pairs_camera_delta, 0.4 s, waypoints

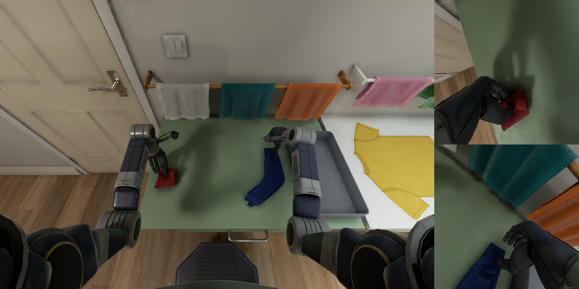R 262 1 829, 0 57 82, -5 -82 57, 37, tips 15 21 124, 21 73 125, 4 73 125, -13 73 122, -28 76 109. L -227 124 784, 20 94 28, 23 24 -94, 10, tips 16 -34 124, 21 -59 125, 4 -60 125, -13 -59 121, -27 -60 109. Base. Head 0 55. Camera 1559, 0 -57 -82

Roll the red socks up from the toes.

R: position x=+0 y=+0 z=+0 grip=+1 thumb thumb_x=+0 thumb_y=+0 thumb_z=+0 index index_x=+0 index_y=-1 index_z=+0 middle middle_x=+0 middle_y=+0 middle_z=+0 ring ring_x=+0 ring_y=+0 ring_z=+0 little little_x=+0 little_y=-1 little_z=+0 | L: position x=+0 y=-4 z=+3 rotation rx=+12.6 ry=-1.6 rz=+4.5 grip=+13 thumb thumb_x=-1 thumb_y=+8 thumb_z=+0 index index_x=+0 index_y=-6 index_z=+0 middle middle_x=+0 middle_y=-6 middle_z=+0 ring ring_x=+0 ring_y=-8 ring_z=+0 little little_x=+0 little_y=-9 little_z=+0 | base forward=+0 left=+0 turn_left=+0.0
